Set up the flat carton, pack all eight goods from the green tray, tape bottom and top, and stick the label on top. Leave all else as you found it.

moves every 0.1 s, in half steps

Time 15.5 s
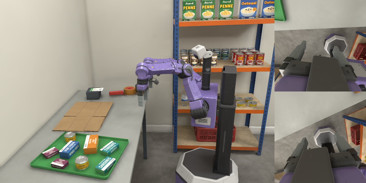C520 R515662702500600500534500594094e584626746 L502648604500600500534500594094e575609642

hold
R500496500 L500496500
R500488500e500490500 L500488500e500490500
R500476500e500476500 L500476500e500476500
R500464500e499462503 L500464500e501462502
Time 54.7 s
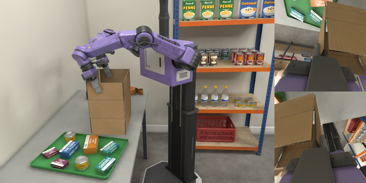C520 R450607621534594497508500600007e440552705 L445607550536593497509500600007e507537550

B500500586
B500500583
R504498503500498496500 B500500579
B500500574
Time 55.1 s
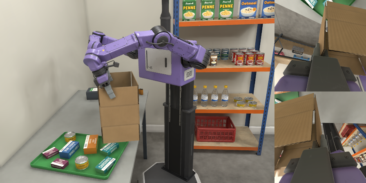C520 R454607598534594505485500599007e425552678 L466607528536593505485500599007e526537542

B500500568
R501500502500500496500 B500500561
B500500554
B500500545
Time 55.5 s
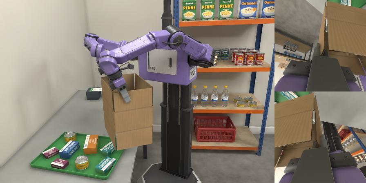C520 R460607582533594511468501595007e418552656 L484607515534593512468500595007e541537540

L496498500 B500500537
R500498504 B500500528
B500500519
L496500502
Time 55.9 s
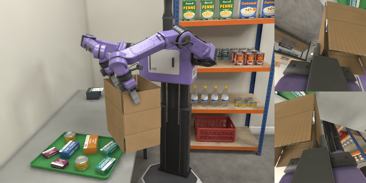C520 R464607575532594513460501592007e415553645 L493607510533593514460500592007e548537540

R500500504 B493500502
L496498500 B479500500
L497496504 B464500500
B457500501
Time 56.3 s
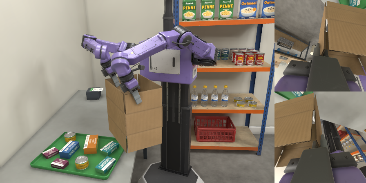C520 R466608579532594514459501591007e418553651 L496608514533593515459499591007e552537546

B463500500
B478500500
B493500497
B500500490
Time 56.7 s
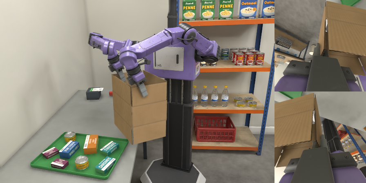C520 R473606592531594512460502591007e423553661 L503606528532594513460501592007e556537556

B502500479
R501498502503500496500 L496500500 B501500467
R506494515 B500500456
B499500447
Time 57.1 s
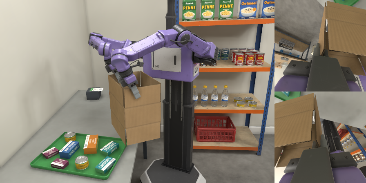C520 R468607596533594511467500594007e425553671 L492607529534593512467500594007e549537555

R500500504503500496500 L496498502 B500500439
L493502495 B500500432
R498500496 B500500426
B500500420
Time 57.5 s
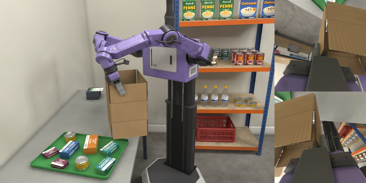C520 R461607613534594505485500599007e432553694 L472607543535593506485500599007e533537558

B500500416
R504498507 B500500413
L498498501 B500500413
B500500413
